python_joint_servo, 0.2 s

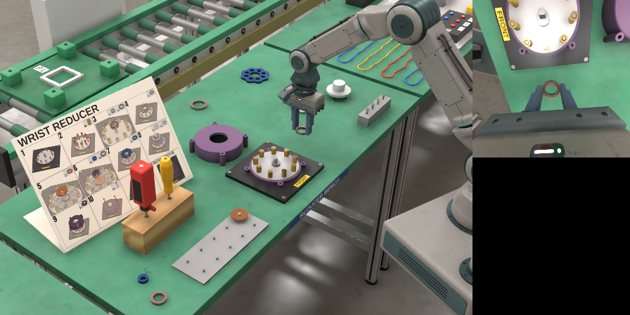R joints -18 38 0 93 0 50 87, 583 169 79, -1 0 -100, 93 36 -1, 35. Torso joints 533. Base. Camera -707 1140 1152, 70 -41 -59, -51 -86 0
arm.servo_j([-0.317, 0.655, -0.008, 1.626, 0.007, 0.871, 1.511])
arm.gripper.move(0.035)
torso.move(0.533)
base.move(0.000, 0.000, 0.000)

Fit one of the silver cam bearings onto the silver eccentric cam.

arm.servo_j([-0.417, 0.642, -0.006, 1.631, 0.007, 0.879, 1.604])
arm.gripper.move(0.000)
